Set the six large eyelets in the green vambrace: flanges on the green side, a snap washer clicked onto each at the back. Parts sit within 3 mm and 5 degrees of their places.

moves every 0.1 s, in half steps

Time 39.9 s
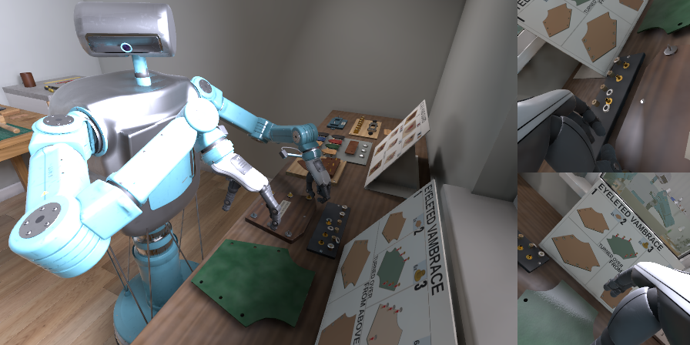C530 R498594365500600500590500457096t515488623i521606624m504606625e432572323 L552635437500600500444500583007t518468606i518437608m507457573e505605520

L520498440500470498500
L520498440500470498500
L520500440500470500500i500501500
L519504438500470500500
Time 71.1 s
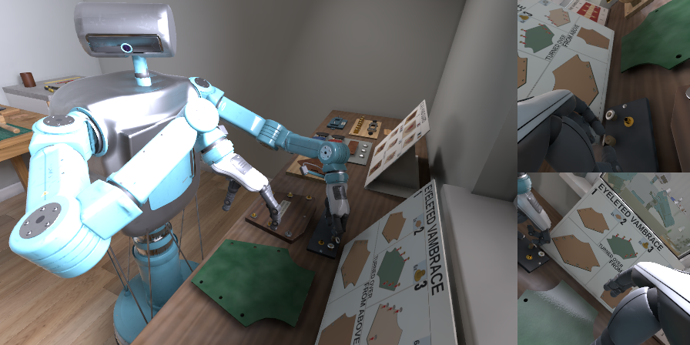C530 R498594366500600500590500457096t515488623i521606624m504606625e433572323 L555636400500600500491500600010t517471606i518435608m507457574e514596483

L454506456500532500500t500498500i500502500m500499500
L466514466500520500500t500499500i500502500
L480522480500508500500
L490524492t500499500
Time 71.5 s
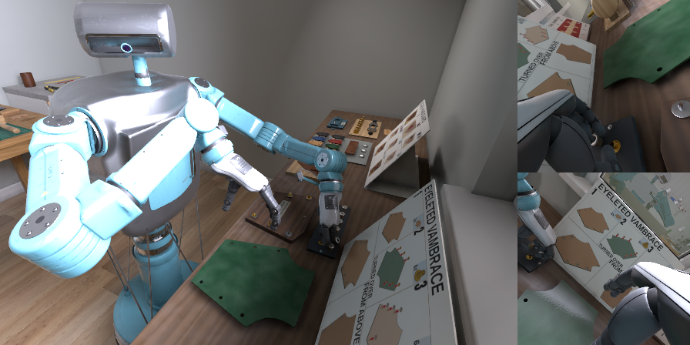C530 R498594365500600500590500457096t515488623i521606624m504606625e433572323 L548639394500600500503500600008t517469606i518437608m507456574e513596477

L496520498t500497499i500503499m500500497
L500514502t500501500i500501500m500500501
L500510502t500498499i500503499m500501499
L500506500t500501501i500499501m500500502
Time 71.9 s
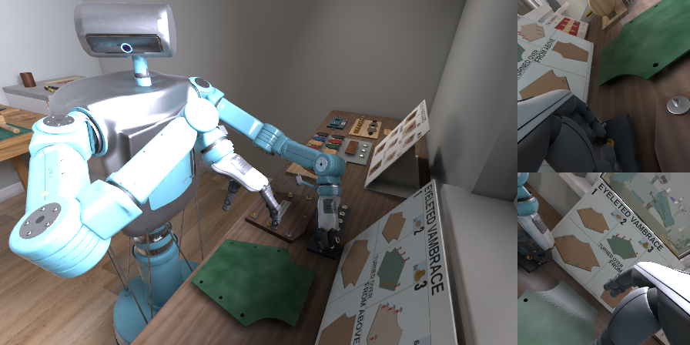C530 R498594366500600500590500457096t515488623i521606624m504606625e433572323 L548642394500600500503500600005t517468606i518439607m507457573e512598477

hold
hold
hold
Lt500495500i500505500
hold
